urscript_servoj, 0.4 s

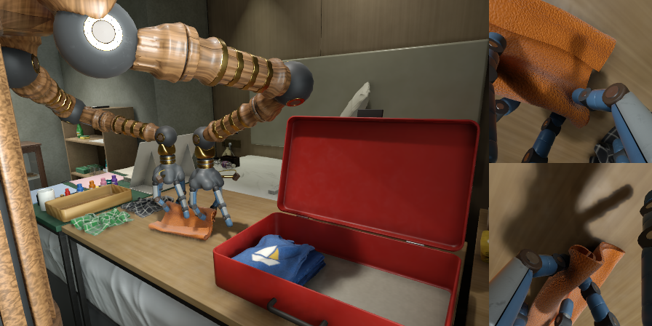R joints 19 82 -116 104 77 -67 -82, 546 32 60, -3 0 -100, -99 15 3, 11, tips 0 -12 177, 126 0 173, 0 18 177, -116 0 177. L joints 56 73 -114 119 64 -79 60, 520 215 59, -3 1 -100, -99 15 3, 14, tips 0 17 178, 116 0 177, 0 -16 178, -116 0 177. Torso joints 396. Base. Camera -184 -768 502, 75 63 -23, 64 -77 -4
servoj([0.3283, 1.4288, -2.0177, 1.8108, 1.3407, -1.1750, -1.4387]) # right
rq_move(241) # right
set_thumb([0.000, -0.012, 0.177]) # right
set_index([0.126, 0.000, 0.173]) # right
set_middle([0.000, 0.018, 0.177]) # right
set_ring([-0.116, 0.000, 0.177]) # right
servoj([0.9827, 1.2778, -1.9977, 2.0729, 1.1220, -1.3773, 1.0500]) # left
rq_move(237) # left
set_thumb([0.000, 0.017, 0.178]) # left
set_index([0.116, 0.000, 0.177]) # left
set_middle([0.000, -0.016, 0.178]) # left
set_ring([-0.116, 0.000, 0.177]) # left
set_torso([0.396])
set_base([0.000, 0.000, 0.0000])

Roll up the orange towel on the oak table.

servoj([0.3405, 1.4780, -1.9699, 1.8194, 1.4325, -1.2026, -1.4769]) # right
rq_move(255) # right
set_thumb([0.000, -0.007, 0.174]) # right
set_index([0.129, 0.000, 0.171]) # right
set_middle([0.000, 0.009, 0.173]) # right
servoj([0.9669, 1.3251, -1.9287, 2.0829, 1.2221, -1.4241, 1.0410]) # left
rq_move(254) # left
set_thumb([0.000, 0.010, 0.174]) # left
set_index([0.115, 0.000, 0.177]) # left
set_middle([0.000, -0.007, 0.173]) # left
set_base([0.000, 0.000, 0.0004])
